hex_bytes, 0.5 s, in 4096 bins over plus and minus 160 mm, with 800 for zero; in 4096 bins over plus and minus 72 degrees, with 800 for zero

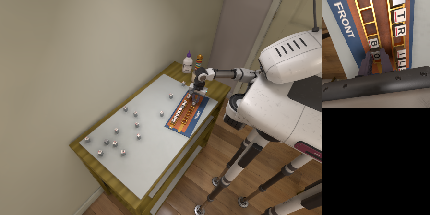R 243 908 840, 0 100 0, -88 0 48, 19. Base. Camera 967, 1 76 65, 100 -1 0

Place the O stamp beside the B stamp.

7FD800866800800800B21800800800
